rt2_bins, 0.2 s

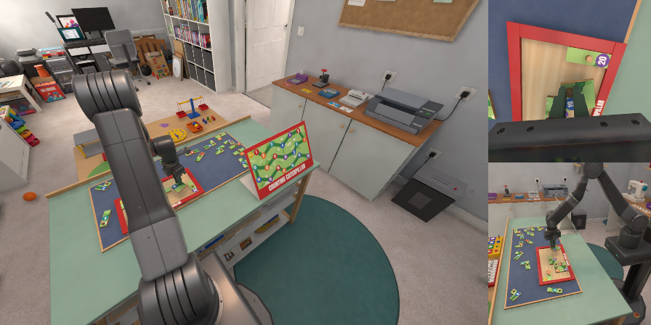R 570 -164 840, 0 0 -100, -97 -23 0, 10. Base. Head -38 44. Camera -102 -51 1538, 57 -44 -69, -61 -79 0

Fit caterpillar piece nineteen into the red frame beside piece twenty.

0 115 116 124 128 128 87 255 128 128 128 128 128
